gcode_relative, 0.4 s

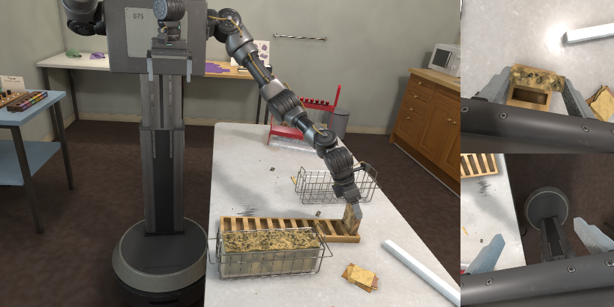R 313 46 494, 0 0 -100, 0 -100 0, 110. L 548 675 115, 5 47 -88, 99 -11 0, 77. Base. Camera 1377 62 750, -88 17 -44, 15 99 7

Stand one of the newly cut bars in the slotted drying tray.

T2 G91 G1 X0.6 Y-0.1 Z-10.4 A0.0 B0.0 C0.0 S66.0
